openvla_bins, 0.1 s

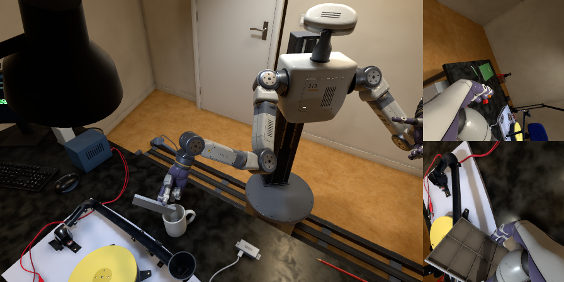R -160 207 764, -23 82 -53, -35 44 83, 85, tips 15 -7 125, 24 94 126, 6 94 126, -10 43 56, -22 42 51. L 591 -17 717, -98 12 -18, -19 -85 48, 96, tips 15 12 123, 21 -106 124, 4 -106 125, -13 -107 122, -28 -104 102. Camera 810, -1 -78 -63

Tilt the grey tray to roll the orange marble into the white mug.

128 128 128 126 127 126 188 128 128 128 128 128 128 128 128 128 128 128 128 128 128 128 128 128 128 128 128 128 255 128 128 128 128 128 128 128 128 128 128 128 128 128 128 128
